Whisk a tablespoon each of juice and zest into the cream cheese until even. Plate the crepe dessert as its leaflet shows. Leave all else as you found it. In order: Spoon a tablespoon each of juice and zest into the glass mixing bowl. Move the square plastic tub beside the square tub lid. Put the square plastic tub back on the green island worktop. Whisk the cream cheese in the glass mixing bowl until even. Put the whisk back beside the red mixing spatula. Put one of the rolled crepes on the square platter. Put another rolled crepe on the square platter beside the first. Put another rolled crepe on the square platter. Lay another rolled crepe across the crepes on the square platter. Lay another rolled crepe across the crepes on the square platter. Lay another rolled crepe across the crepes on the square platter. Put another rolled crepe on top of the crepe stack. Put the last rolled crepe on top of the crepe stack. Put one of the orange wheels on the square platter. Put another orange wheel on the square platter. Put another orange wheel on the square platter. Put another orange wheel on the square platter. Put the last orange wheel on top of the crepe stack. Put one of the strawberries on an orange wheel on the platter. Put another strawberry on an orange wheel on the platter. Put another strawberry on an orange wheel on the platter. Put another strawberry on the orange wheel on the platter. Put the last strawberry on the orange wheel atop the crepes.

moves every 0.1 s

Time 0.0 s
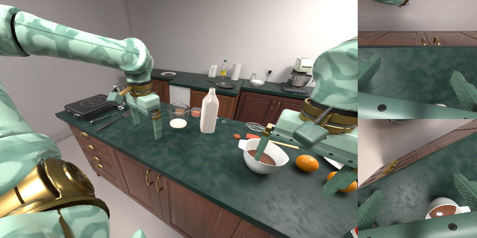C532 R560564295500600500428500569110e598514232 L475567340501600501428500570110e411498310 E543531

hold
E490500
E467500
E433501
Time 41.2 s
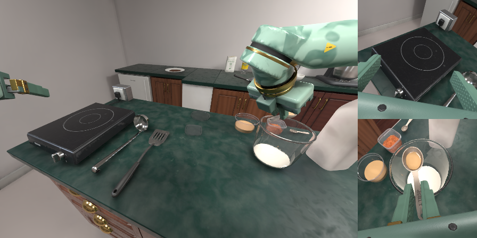C532 R573547328560574531547499412012e605501278 L405530325471547584595500532110e385491217 E492532

hold
hold
R502501499497500507500
R504501499494500515500
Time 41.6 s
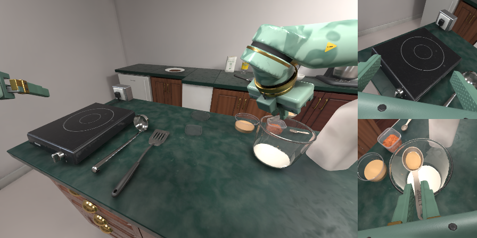C532 R573547328560574531547499412012e606502278 L405530325471547584595500532110e385491217 E492532

R505501500490500523500
R506501500489501528500
R506501501488501530500
R507500501487501530500
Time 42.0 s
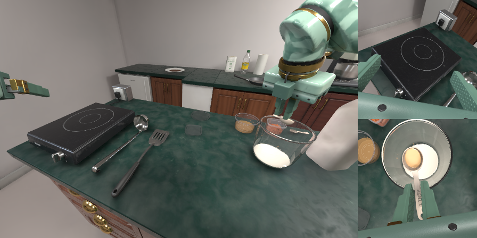C532 R575548328530594519546503411012e617512275 L405530325472547584595500532110e385492217 E492532

R509500503487501530500
R511500504487501529500
R512499504487500529500
R511498504488500529500
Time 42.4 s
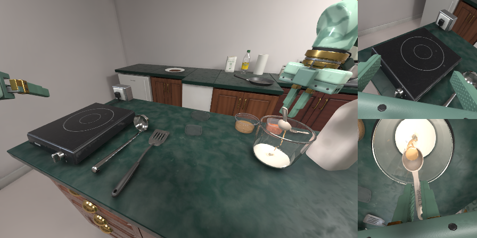C532 R580548330482598498543506410012e623521272 L405530325471547584595500532110e385492217 E492532

R509498504489500525500
R508498504491500519500
R504499502495500510500
R501499500499500502500
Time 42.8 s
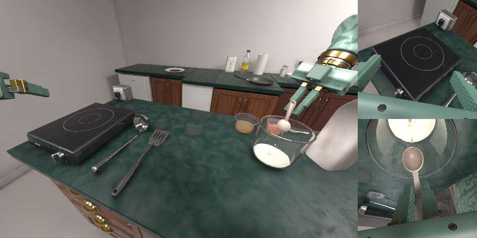C532 R583548332455588486541507409012e624525273 L405530325471547584595500532110e385491217 E492532

R497498498504500493500
R494496497507500485500
R490493495510500477500
R488491494513500471500
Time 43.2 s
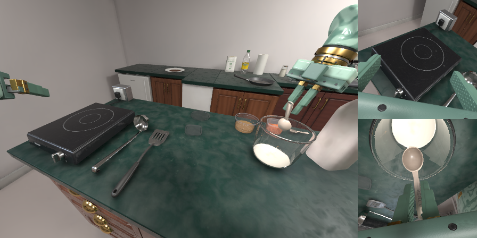C532 R582547331468594492542507409012e623522273 L405530325471547584595500532110e385491217 E492532

R488489494514500468500
R489488494514500469500
R491489495512500474500
R493492496509500481500
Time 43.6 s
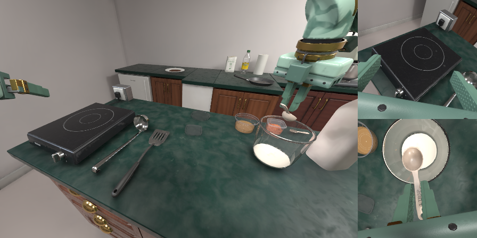C532 R576542329516598513545505411012e617512274 L405530325471547584595500532110e385491217 E492532

R496495498504500490500
hold
R500500500500500500500
hold
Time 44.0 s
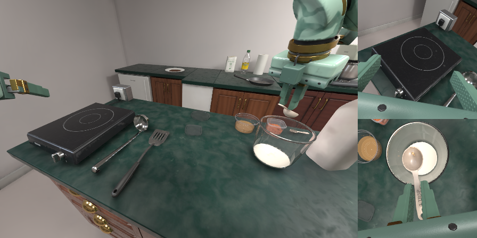C532 R575541328525595517545504411012e615509274 L405530325471547584595500532110e385491217 E492532

hold
R500499499
hold
R498500499500499500500 L494504496499498499500
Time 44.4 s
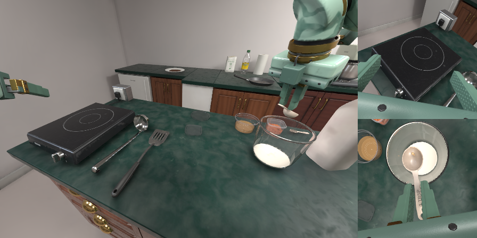C532 R575541328525595517545504411012e615509274 L405530325471547584595500532110e385491217 E492532

R492501498500498499500 L483511491496495497500
R484501496500498499500 L469519484493491494500
R477501494500497499500 L456527477490488491500
R475501493500496499500 L450533473488486490500
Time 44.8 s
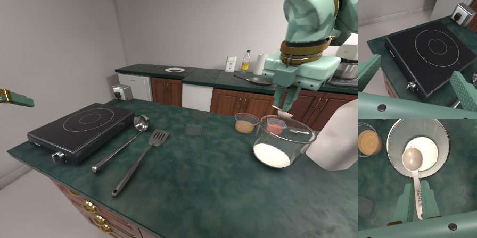C532 R569541327525595517548503412012e612508276 L393538319467556575590496543110e381495212 E492532

R474502493500496499500 L448534472487485490500
R474502494500496499500 L447535471487484490500e490515489
R473502494500496499500 L447535471487483490500e491514492
R473501494500496499500 L448535471487484490500
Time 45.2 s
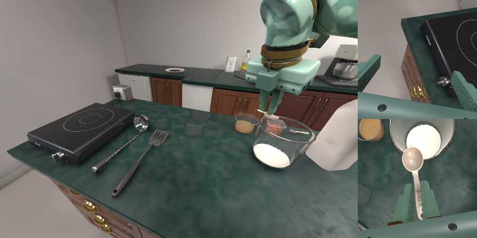C532 R558542325526595519553502415012e607506281 L371552308462574556578493562110e377503207 E492532

R474502493500496500500 L448535471488486491500
R474502493500496500500 L448534472490488493496
R474502493500496499500 L449534473492490495500
R474502494500496499500 L449535473493491495500
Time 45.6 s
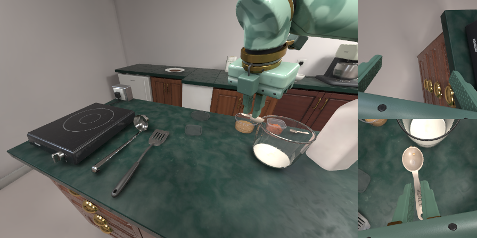C532 R548543322526594520557502418012e600504286 L352565299463584540567495574106e373509205 E492532

R474502494500496499500 L449535474493492495500
R474502494499496499500 L449534474493492495495
R474502494500496499500 L449534474493492496500
R477501495500496500500 L454531477494492496500
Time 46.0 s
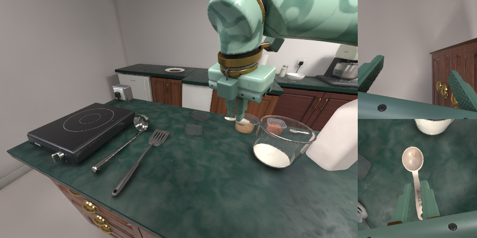C532 R537544320527594521562500421012e591503290 L331580289467590527558497581101e369518206 E492532

R482501495500497500500 L464525481495494497500
R489501497 L477515487497496499500
R495500498500499500500 L489506493
hold
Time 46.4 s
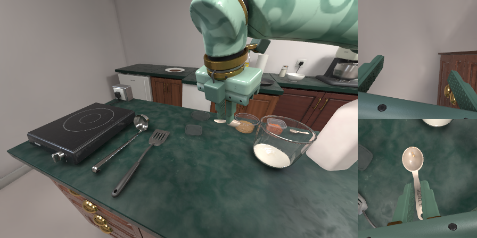C532 R531545319526594522565500424012e587502292 L318589282468593519552500586101e367523208 E492532

L500499500500500500500
L500499500
hold
R501497499 L500497499
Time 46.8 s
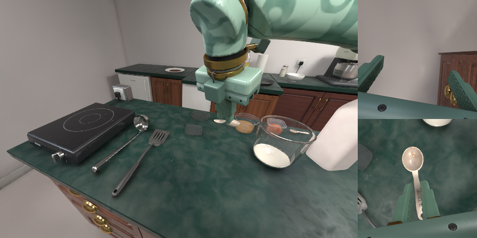C532 R531545319526594522565500424012e587502292 L318589282469593519552500586101e366523208 E492532

R501491498e500489495 L501490499e499496497
R501482498e499478491 L501481499e498492495
R500474498501500500500e498471489 L500474498e497488495
R500470498e498470489 L500471498e498487496
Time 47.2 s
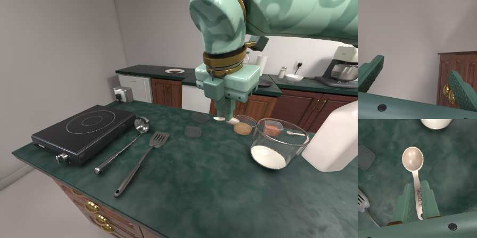C532 R530544320526594522565500424012e586499290 L318588284469593520552500586101e366525208 E492532

R500472500e498472490 L500472500e498487496
R501476501e498475492 L500476501e498489497
R501478500e498476493 L500478501e498490498
R500479500e498477493 L500479500e498491498
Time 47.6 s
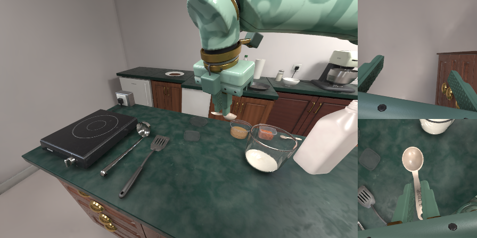C532 R530543325526594523565500424012e585499291 L317587289469593519552500586101e364531212 E492532

R500481501e498478495 L500481500e498492499
R500487501e499482497 L500487501e498494499
R500495501e499490499 Le498498500
hold
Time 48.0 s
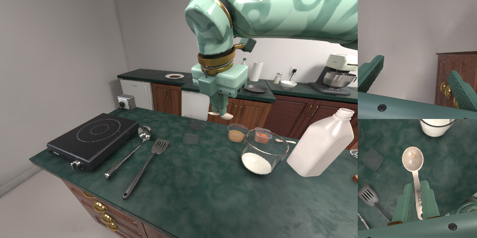C532 R529545329526594523565501424012e584500293 L317590292469593519552500586101e363537215 E492532

hold
hold
hold
E502500
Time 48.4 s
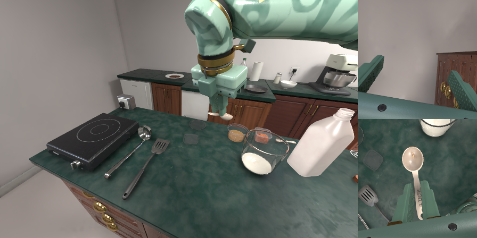C532 R529545329526594523565500424012e584500293 L317590292469593519552500586101e363537215 E492532

E518500
E546500
E582500
E614500
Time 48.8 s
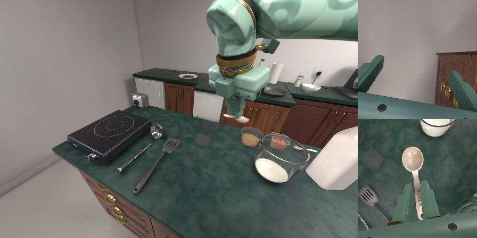C532 R544545323529594519553500415012e592500280 L328590318472593524563500577101e362537235 E500532

E637500
E648500
E645500
E630500
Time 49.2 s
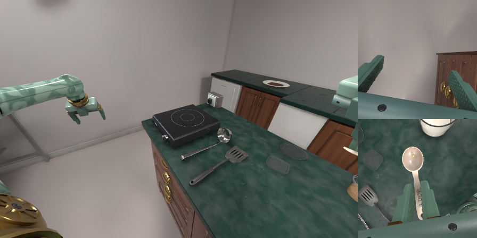C532 R589545283535594500497500400012e606500221 L406590398490593535596500529101e389537310 E534532

E602500
E565500
hold
hold
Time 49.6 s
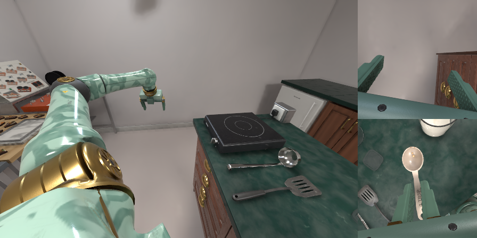C532 R602545249532594488463500407012e596500185 L471590420502593537600500494101e424537344 E554532

hold
hold
hold
hold
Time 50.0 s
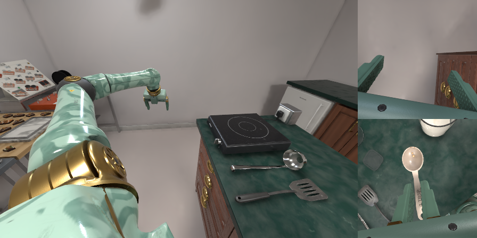C532 R603545248532594487462500408012e596500183 L473590421503593537600500493101e426537345 E555532

hold
B500498494
B499494481
B497489465
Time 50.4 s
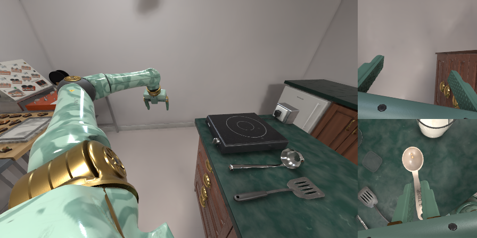C533 R603545248532594487462500408012e596500182 L474590421503593537600499493101e426537344 E555532

B496485451
L501498497 B495482439
B494480431
B494478427
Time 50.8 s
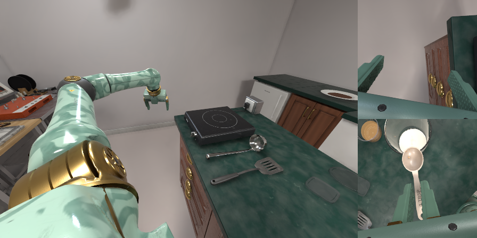C532 R603545248532594487462500408012e595500183 L473590421503593537600500493101e426536345 E555532

B494477425
B494479429
B495481436
B496484447
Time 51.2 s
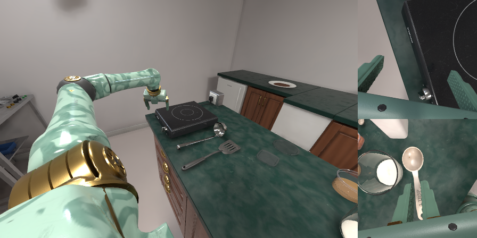C532 R603545248532594487462501408012e595500183 L473590421503593537600500493101e425537345 E555532

R498499501499500500500 B497488460
B498493476
B499496488
B501496489
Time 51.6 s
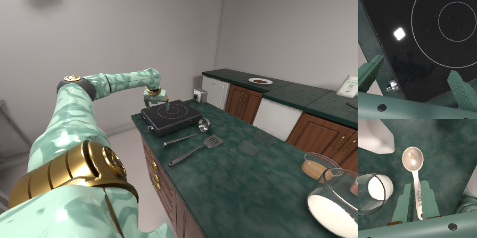C532 R603545248532594487462500408012e595500184 L473590421503593537600500493101e426537345 E555532

B502493477
B503488460
B504484446
B505481436
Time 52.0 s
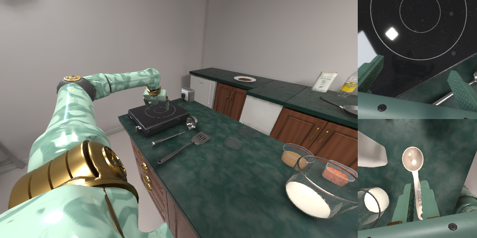C532 R603545248532594486462500408012e596500180 L474590421503593537600499493101e430536345 E555532

B505479429
B504478426
B504478426
B504479432
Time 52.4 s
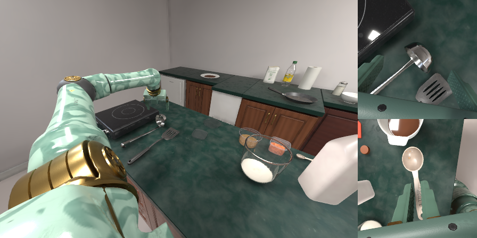C532 R602545248532594487462500408012e595500183 L473590421503593537600500493101e425537345 E555532

B505481439
B504485452
B503490466
B501495482
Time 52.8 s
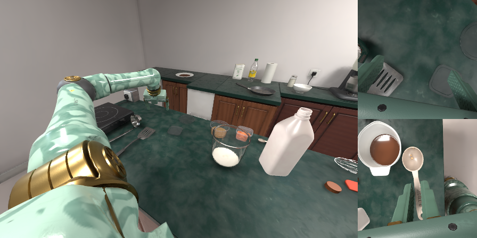C532 R602546248532594487462500408012e595500184 L473590421503593537600500493101e425537345 E555532

B501498490
B503497485
R500500500 B506493470
B509489454
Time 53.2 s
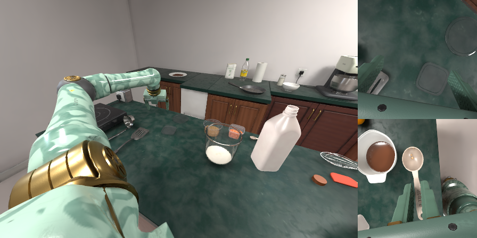C532 R603545248532594486462500408012e596500183 L474590421503593537600499493101e427536344 E555532

B512486442
B514483432
B514482428
B514482425
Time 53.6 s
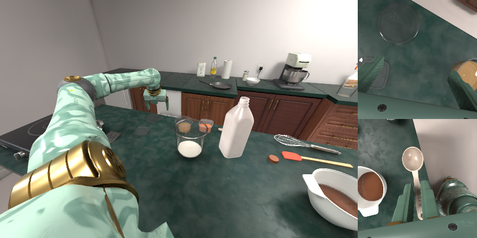C532 R603545248532594486462500408012e596500183 L474590421503593537600500493101e426536344 E555532

B514483429
B513485435
B511487445
B508490458
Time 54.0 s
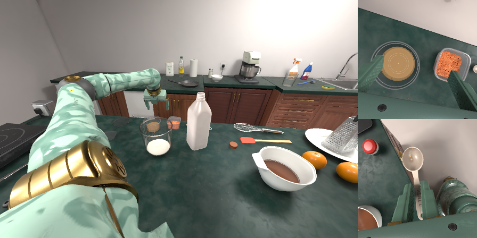C532 R603546248532594487462500408012e595500183 L473590421503593537600500493101e425537345 E555532

B505493472
B502497487
hold
hold
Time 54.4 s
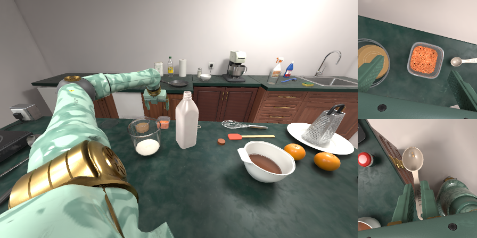C532 R603545248532594487462500408012e595500184 L473590421503593537600500493101e426537345 E555532

hold
hold
hold
hold
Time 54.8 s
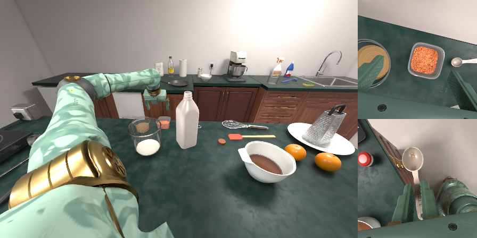C532 R603545248532594487462500408012e595500183 L473590421503593537600500493101e426536345 E555532

hold
L506505500
L512510499
L513515499
